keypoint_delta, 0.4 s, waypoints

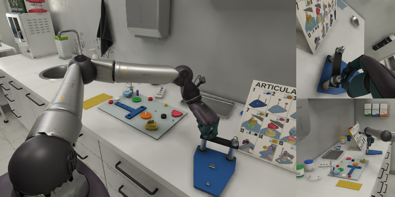R 211 438 524, 0 100 0, 70 -1 -71, 0, tips 16 44 121, 23 57 125, 6 56 124, -10 43 57, -22 42 51. Base. Camera 549, 0 48 88, 100 1 0

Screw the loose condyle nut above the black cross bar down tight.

R501503501467500532529501470t499473504i501518501m500519502r500498509l501498505 B500501500
